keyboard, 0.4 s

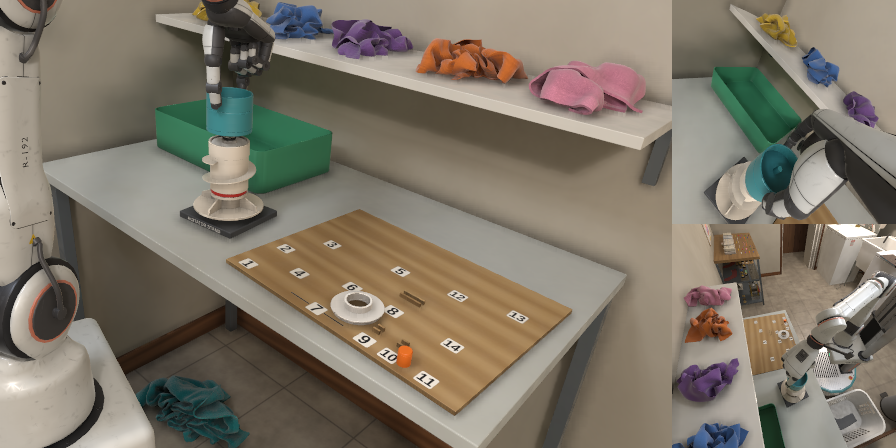R -186 294 1143, -1 100 -1, 32 1 95, 58, tips 21 12 177, 21 119 178, 9 64 89, -14 60 80, -31 59 73. Base. Camera 572, 4 44 90, 100 -8 0

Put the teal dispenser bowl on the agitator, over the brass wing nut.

> f24 i1 x15
